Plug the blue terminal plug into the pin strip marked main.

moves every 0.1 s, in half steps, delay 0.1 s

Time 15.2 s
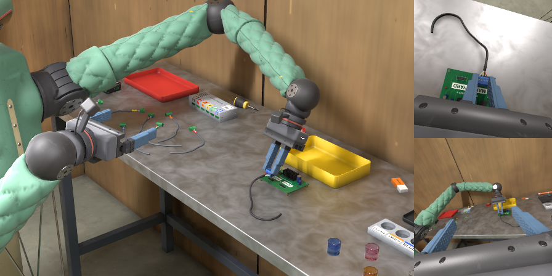C525 R460643571557507582581510442110e341729519 L538715651461587470439500579019e504643780

L497502499
L497502499
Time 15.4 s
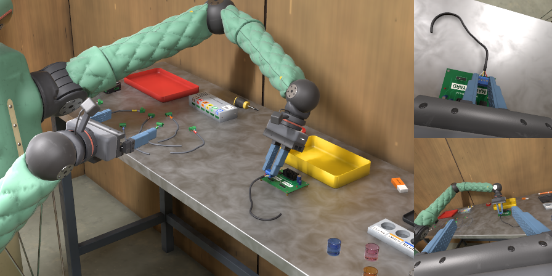C525 R460643571557507582581510442110e341729519 L538716651461587470439500579019e504643780

L496502500
L496504500
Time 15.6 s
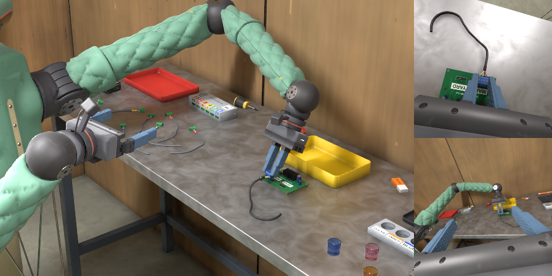C525 R460643571557507582581510442110e341729519 L538716651461587470439500579019e505643779

L496506500
L496508500
